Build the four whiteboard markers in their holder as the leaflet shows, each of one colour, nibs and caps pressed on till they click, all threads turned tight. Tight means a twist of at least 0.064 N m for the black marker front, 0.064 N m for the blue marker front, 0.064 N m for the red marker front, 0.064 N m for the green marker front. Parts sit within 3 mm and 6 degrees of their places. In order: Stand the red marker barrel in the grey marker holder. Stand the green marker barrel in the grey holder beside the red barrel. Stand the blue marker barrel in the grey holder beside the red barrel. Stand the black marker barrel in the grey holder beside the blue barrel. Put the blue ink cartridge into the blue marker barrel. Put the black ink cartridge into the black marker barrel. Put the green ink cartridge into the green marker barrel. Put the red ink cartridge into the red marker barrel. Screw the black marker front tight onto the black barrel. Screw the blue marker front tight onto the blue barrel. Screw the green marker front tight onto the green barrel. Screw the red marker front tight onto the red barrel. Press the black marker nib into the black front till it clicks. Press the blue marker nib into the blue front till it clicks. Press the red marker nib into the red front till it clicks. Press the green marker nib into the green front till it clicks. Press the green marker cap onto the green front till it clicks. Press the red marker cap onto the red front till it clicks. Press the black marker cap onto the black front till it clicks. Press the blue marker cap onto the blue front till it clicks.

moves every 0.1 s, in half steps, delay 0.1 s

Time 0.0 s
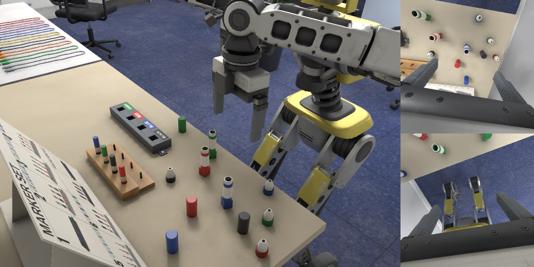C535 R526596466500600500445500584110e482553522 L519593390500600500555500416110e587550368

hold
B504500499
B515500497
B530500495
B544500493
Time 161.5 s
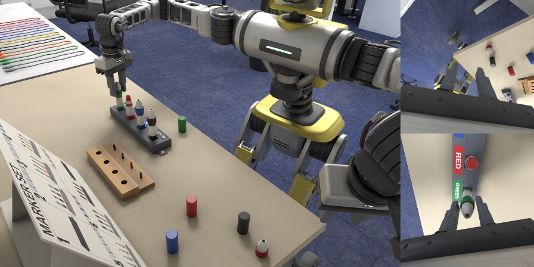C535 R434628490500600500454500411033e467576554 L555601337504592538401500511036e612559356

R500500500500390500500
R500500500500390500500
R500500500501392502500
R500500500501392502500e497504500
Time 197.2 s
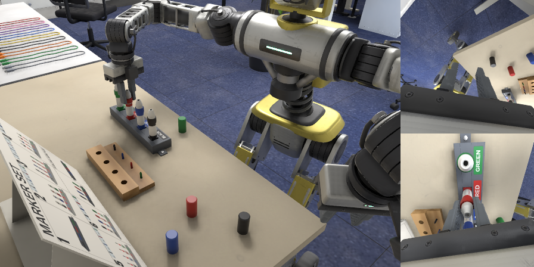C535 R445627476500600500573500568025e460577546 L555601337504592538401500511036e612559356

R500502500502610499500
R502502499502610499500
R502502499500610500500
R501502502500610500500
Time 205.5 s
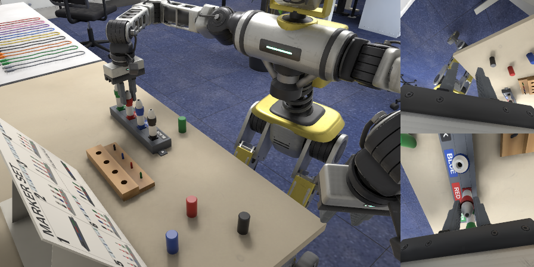C535 R445628476500600500421500439025e460577547 L555601337504592538401500511036e612559356

R500502500500602497510
R500502500500562500508
R500502500500522500500
hold
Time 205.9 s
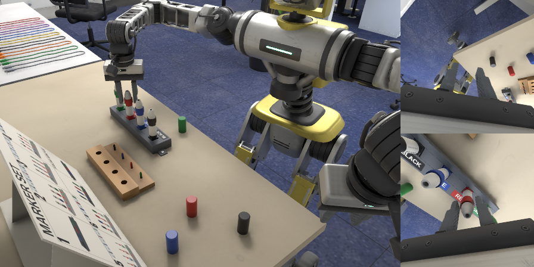C535 R445629476500600500400500494033e460577547 L555601337504592538401500511036e612559356

R500500500500492500500
R500500500500454500500
R500498500500414500500
R500498500500396500500
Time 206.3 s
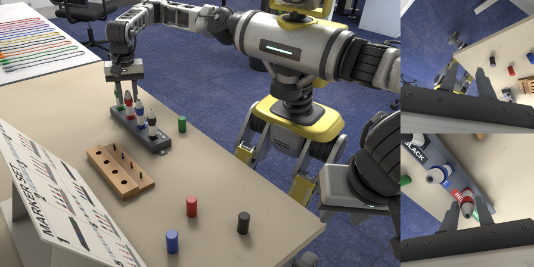C535 R445629476500600500404500471033e460577547 L555601337504592538401500511036e612559356

R500500500500394500500
R500500500500394500500
R500500500500394500500
R500500500499392498500
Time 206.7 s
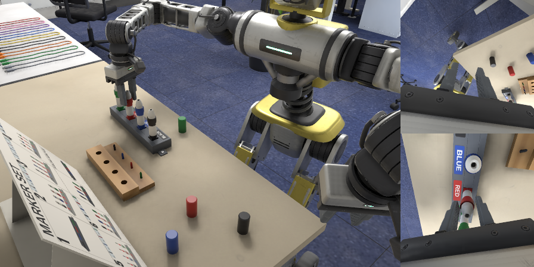C535 R445628476500600500455500411033e460577546 L555601337504592538401500511036e612559356

R500500500499392498500
R500500500498394501500
R500500500498394501500
R500500500500394500500
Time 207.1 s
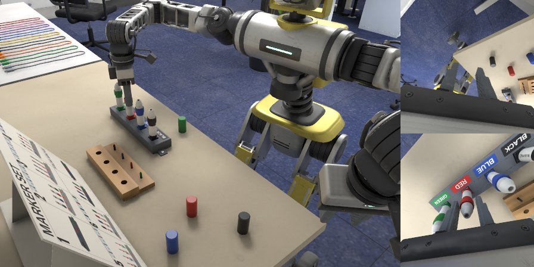C535 R445628476500600500535500406033e460577547 L555601337504592538401500511036e612559356

R500500500500394500500
R500500500500394500500
R500498500500394500500
R500500500500394500500
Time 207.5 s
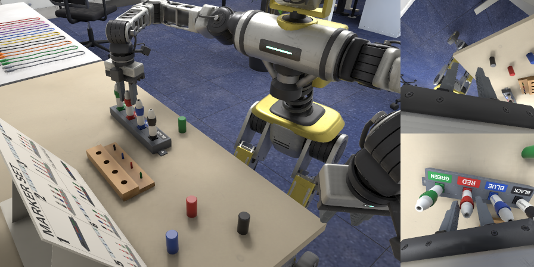C535 R445628476500600500592500461033e460577547 L555601337504592538401500511036e612559356

R500500500500394500500
R500500500499394498500
R500500500499392498500
R500500500500392500500
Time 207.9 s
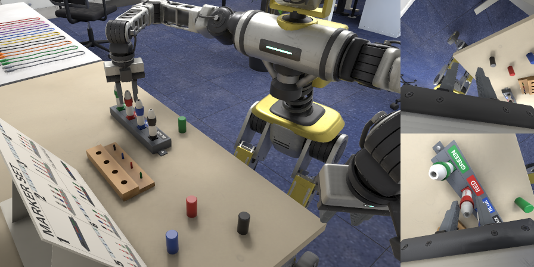C535 R445628476501600500592500540033e460577547 L555601337504592538401500511036e612559356

R500500500500394500500
R500500500500394500500
R500500500500394500500
R500500500500394500500
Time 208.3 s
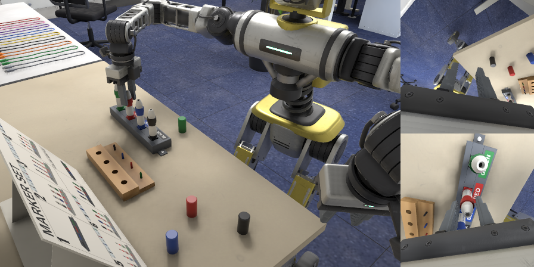C535 R445628476500600500534500594033e460577546 L555601337504592538401500511036e612559356

R500500500500394500500
R500500500500394500500
R500500500500400500500
R500500500500438500500
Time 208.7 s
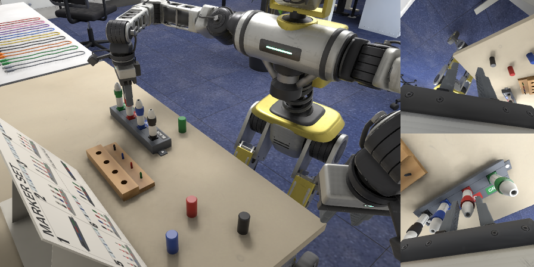C535 R445628476500600500456500590033e460577546 L555601337504592538401500511036e612559356

hold
R500500500500498500500
R500500500500500500487
hold
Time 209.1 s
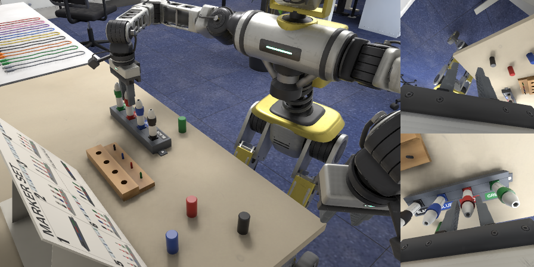C535 R445628476500600500440500580033e460577547 L555601337504592538401500511036e612559356

hold
hold
hold
R500500500500500500493
R500500500500500500504
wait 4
R500500500500540500500
R500500500500580500500
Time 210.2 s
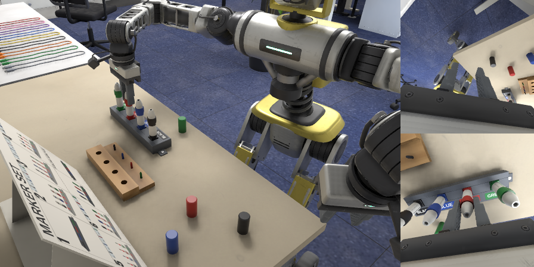C535 R445628476500600500440500580025e460577547 L555601337504592538401500511036e612559356

R500500500500594500500
R501500502500596500500
R501500502500596500500
R500500500502594499500
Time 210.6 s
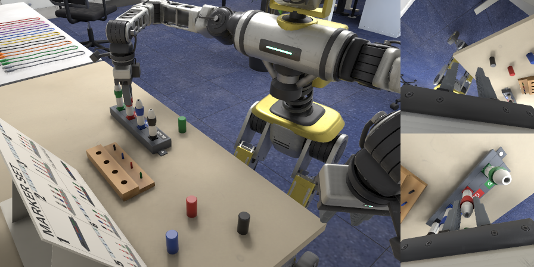C535 R445628476500600500503500600025e460577547 L555601337504592538401500511036e612559356

R500500500502594499500
R500500500500596500500
R501500502500596500500
R501500502500594500500
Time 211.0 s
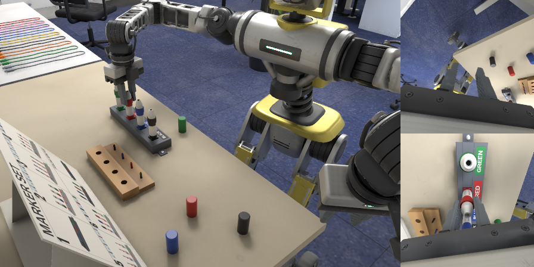C535 R445628476500600500568500573025e460577546 L555601337504592538401500511036e612559356

R501500502500594500500
R500500500502588499500
R500500500502556499500
hold
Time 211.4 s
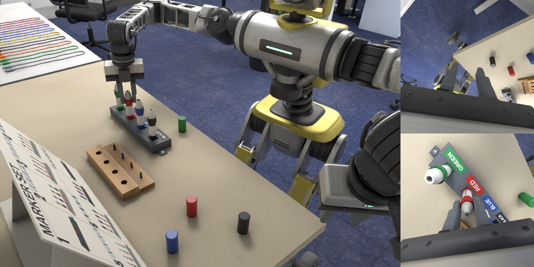C535 R445628476500600500599500512025e460577547 L555601337504592538401500511036e612559356

R501500502500504500500
hold
R500500500500508500500
R500500500500544500500
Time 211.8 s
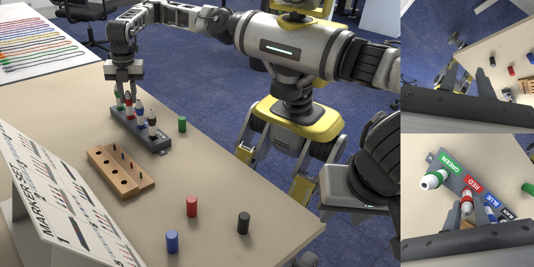C535 R445628476500600500600500503025e460577547 L555601337504592538401500511036e612559356

R500500500500576500500
R500500500500556500500
hold
hold
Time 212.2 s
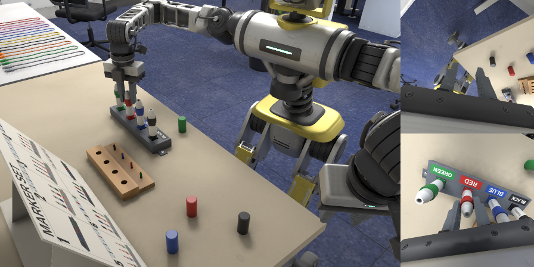C535 R445628476500600500594500466026e460577547 L555601337504592538401500511036e612559356

hold
R500500500500502500513
hold
hold
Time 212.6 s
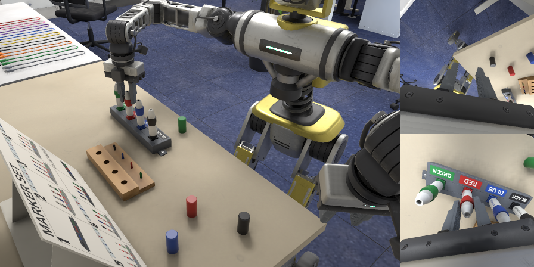C535 R445628476500600500593500464038e460577547 L555601337504592538401500511036e612559356

hold
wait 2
R500478500
R500452497
R499432486
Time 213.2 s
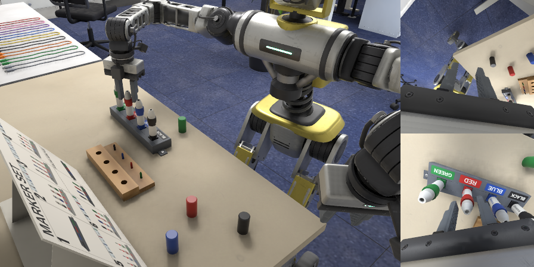C535 R445625476500600500593500464038e460577546 L555601337504592538401500511036e612559356

R495426471500502500482e467552445
R492450441500506497500e454552409
R488478413502506499500e453536395
R486498401501504502500e462518393
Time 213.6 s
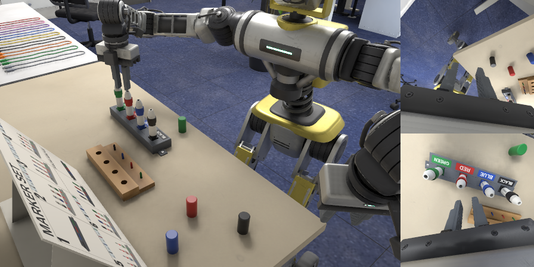C535 R443612466501600499592499462020e454586535 L555601337504593538401500511036e612559356

R489514402500504500500e473506407
R490536409500506500500e482496425
R490556422498506501500e489492447
R492576445498506501500e496502472
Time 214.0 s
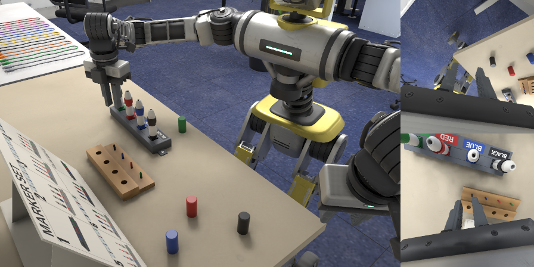C535 R441617446501600501591499459020e447588514 L555601337504592538401500511036e612559356

R495588468498506501500e501518489
R498580484e504522502
R499562496498502501500
R500534500
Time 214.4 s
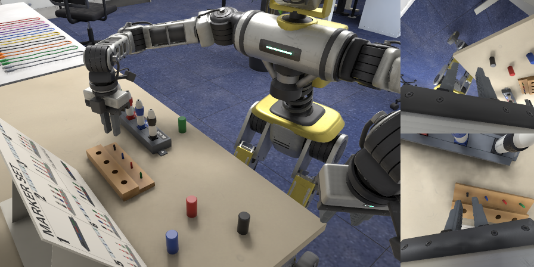C535 R440634439500600500590500456020e447590510 L555601337504592538401500511036e612559356

hold
hold
hold
R500516500499502498500
R500532500
